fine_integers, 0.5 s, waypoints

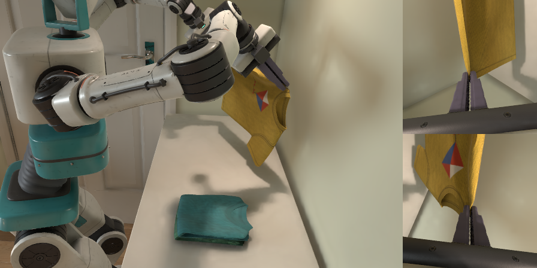R 609 -167 349, 73 2 -68, 68 1 73, 4. L 600 186 348, 73 2 -69, -69 -2 -73, 4. Base. Camera 88 -909 630, 32 83 -45, 94 -34 5
60918,-16690,34873,17240,17545,7708,364,59978,18640,34782,-17609,17104,-7365,428,0,0,0

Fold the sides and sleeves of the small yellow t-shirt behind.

61147,-18333,34859,18251,15765,7090,0,65878,16666,34778,-16218,18511,-8237,610,-1,3,-3
